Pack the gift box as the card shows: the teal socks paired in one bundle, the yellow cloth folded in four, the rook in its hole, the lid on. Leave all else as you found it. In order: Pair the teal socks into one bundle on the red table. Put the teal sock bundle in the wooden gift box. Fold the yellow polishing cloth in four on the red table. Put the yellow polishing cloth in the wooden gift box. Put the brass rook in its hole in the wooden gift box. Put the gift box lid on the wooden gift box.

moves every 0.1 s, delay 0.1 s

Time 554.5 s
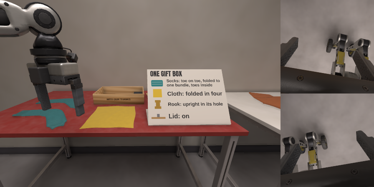C517 R604544281500600500595500470110e613499210 L445536322500600500595500470110e396492271 E517517

hold
R500499500 L500499500
R500495500e500495500 L500495500e500495500
R500490500e500490500 L500490500e500490500
R500485500e500485500 L500485500e500485500
R500482500e500482500 L500482500e500482500
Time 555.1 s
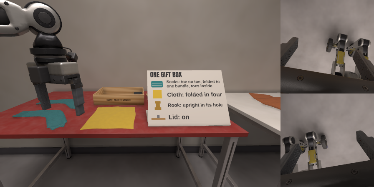C517 R604544281500600500595500470110e613498210 L445535322500600500595500470110e396491271 E517517

R500477500e499479500 L500478500e501479500
R500475500e499478500 L500475500e501478499
R500476500e499478500 L500476500e501478500
R500479500e500479500 L500479500e500479500
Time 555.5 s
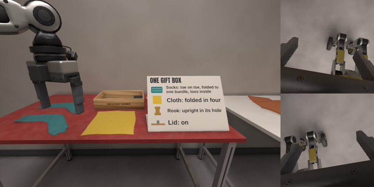C517 R604542281500600500595500470110e613497210 L445534322500600500595500470110e396491271 E517517

R500481500e500480500 L500480500e500480500
R500482500e500481500 L500481500e500481500
R500481500e500481500 L500481500e500481500
R500480500e500481500 L500481500e500480500
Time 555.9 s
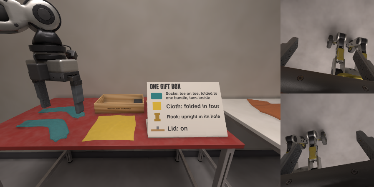C517 R604542281500600500595500470110e613497211 L445534322500600500595500470110e396491271 E517517

R500481500e500481500 L500481500e500480500
R500482500e500481500 L500482500e499481500
R500481500e500480500 L500480500e500480500
R500480500e500480500 L500480500e500480500
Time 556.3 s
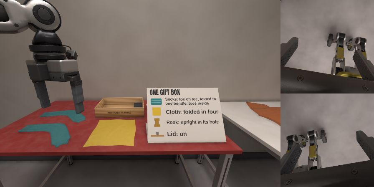C517 R604542281500600500595500470110e613497211 L445534322500600500595500470110e396491271 E517517

R500479500e500480500 L500480500e500480500
R500481500e500480500 L500481500e500481500
R500481500e500480500 L500480500e500481500
R500481500e500481500 L500481500e500481500
